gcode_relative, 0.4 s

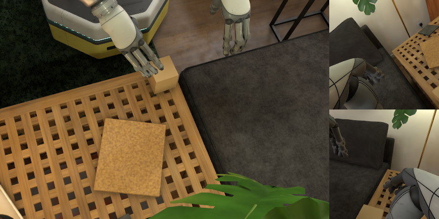R 626 -38 158, 10 50 -86, 99 0 12, 104, tips 9 -10 133, 25 111 135, 7 112 135, -11 113 132. L 660 134 221, 0 0 -100, -100 0 0, 104, tips 9 10 133, 25 -112 135, 6 -113 135, -11 -113 131. Camera 1103 -248 973, -34 21 -91, 34 94 9

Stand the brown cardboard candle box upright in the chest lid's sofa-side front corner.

T1 G91 G1 X-5.6 Y-8.4 Z7.9
